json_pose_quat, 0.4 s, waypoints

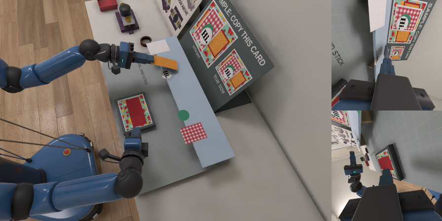R 563 -119 945, 26 81 -53, -16 -50 -85, 0. L 693 129 1003, 93 -25 -28, 27 -6 96, 0. Base. Camera 561 -385 1630, 17 41 -90, 95 -32 3
{"right": {"position": [0.563, -0.119, 0.945], "rotation": [0.480, -0.864, 0.135, -0.075], "gripper": 0.000}, "left": {"position": [0.693, 0.129, 1.003], "rotation": [0.478, 0.632, 0.491, 0.362], "gripper": 0.000}, "base": [0.000, 0.000, 0.000]}

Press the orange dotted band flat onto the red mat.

{"left": {"position": [0.654, 0.096, 1.005], "rotation": [0.561, 0.714, 0.337, 0.250]}}
